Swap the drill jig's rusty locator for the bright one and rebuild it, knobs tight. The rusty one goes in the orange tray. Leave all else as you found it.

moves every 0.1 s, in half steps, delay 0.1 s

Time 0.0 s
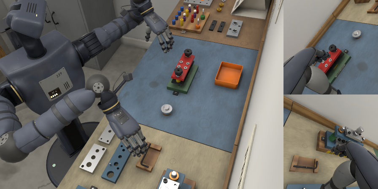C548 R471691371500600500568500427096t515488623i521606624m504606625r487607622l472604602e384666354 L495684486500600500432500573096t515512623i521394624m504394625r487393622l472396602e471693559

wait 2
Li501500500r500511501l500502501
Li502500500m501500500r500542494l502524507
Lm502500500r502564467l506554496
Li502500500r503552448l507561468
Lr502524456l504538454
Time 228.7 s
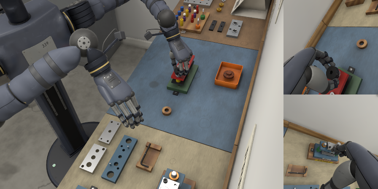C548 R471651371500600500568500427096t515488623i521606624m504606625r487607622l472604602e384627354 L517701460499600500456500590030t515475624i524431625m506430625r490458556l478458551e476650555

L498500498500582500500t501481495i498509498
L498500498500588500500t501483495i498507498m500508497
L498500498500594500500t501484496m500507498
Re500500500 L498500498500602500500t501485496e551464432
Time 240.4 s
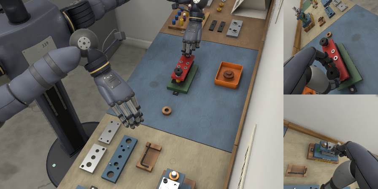C548 R471651371500600500568500427096t515488623i521606624m504606625r487607622l472604602e384627354 L531701490500600500538500593030t520476624i524432625m505432625r489457556l478458551e478649553

hold
hold
Lt494488497i499507499m500504499
L500496498t498495499i500502500m500501500
L500480500t500501500i500499500m500499500
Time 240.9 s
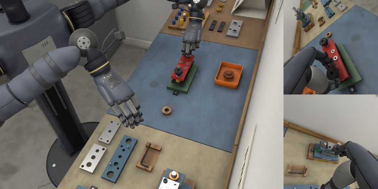C548 R470651371500600500568500427096t515488623i521606624m504606625r487607622l472604602e384627354 L530701490500600500537500593030t518477624i524432625m506431625r489457556l478458551e478649553

L498462500500500500500
L494454500500492500500t500501500i500499500m500499500
L488460503500482500500t499506500i500492500m500493500r500501502l500501502e483518513
L486466507500472500500t498515500i500484500m500485500r500501504e475522523
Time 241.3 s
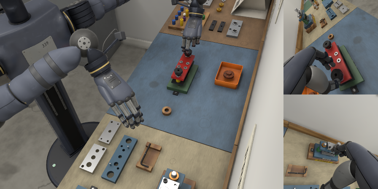C548 R471651371500600500568500427096t515488623i521606624m504606625r487607622l472604602e384626354 L530694489500600500535500594032t518478624i524431626m506430625r489457556l478458551e477649554

L484468509500466500500t498517500i500482500m500482500r501503505l501502505e469520526
L479470511500464500500t498513500r500501506l502503504e467520526
L480470509500462500500r500500504l501501505e465526524
L480472509500462500500t499502500r500500504l500501504e467520522
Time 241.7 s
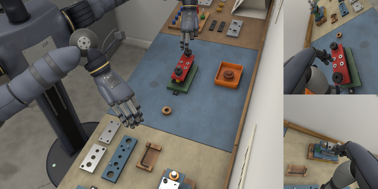C548 R471651371500600500568500427096t515488623i521606624m504606625r487607622l472604602e384627354 L526687491500600500512500599066t516494625i524412626m506412625r490460561l478460555e470654560

L480474507500464500500r500500502l500500503e469514520
L480476509500464502500r500500502e471516517
L482476509500464502500r500500501
L484482507500466500500
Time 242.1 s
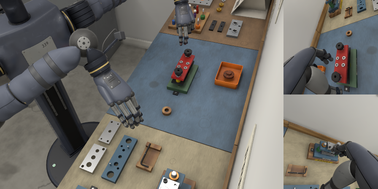C548 R470651371500600500568500427096t515488623i521606624m504606625r487607622l472604602e384626354 L522680494500600500480500598070t515496625i524411626m506411625r490459565l479461559e462659565

L486490505500472500500
L490496503500484500500
hold
hold
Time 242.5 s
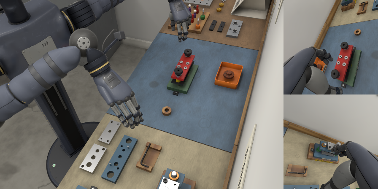C548 R470651371500600500568500427096t515488623i521606624m504606625r487607622l472604602e384626354 L519678495500600500463500593070t515496625i524411626m506411625r490460566l479461559e458660567

hold
hold
hold
L500498500
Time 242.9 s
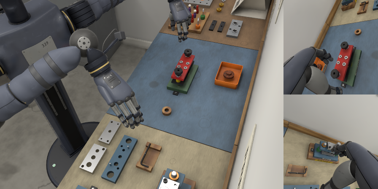C548 R470651371500600500568500427096t515488623i521606624m504606625r487607622l472604602e384626354 L519679495500600500463500593070t515496625i524411626m506411625r490460566l479461559e458660567

hold
hold
hold
hold
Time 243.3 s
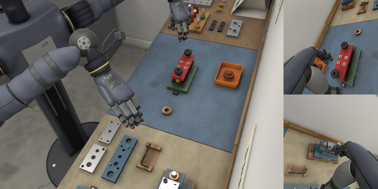C548 R470651371500600500568500427096t515488623i521606624m504606625r487607622l472604602e384626354 L519678495500600500463500593070t515496625i524411626m506411625r490460566l479461559e458660567

hold
hold
hold
hold
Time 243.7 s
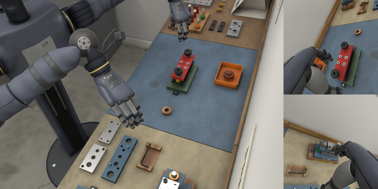C548 R470651371500600500568500427096t515488623i521606624m504606625r487607622l472604602e384626354 L519678495500600500463500593070t515496625i524411626m506411625r490460566l479461559e458660567

done
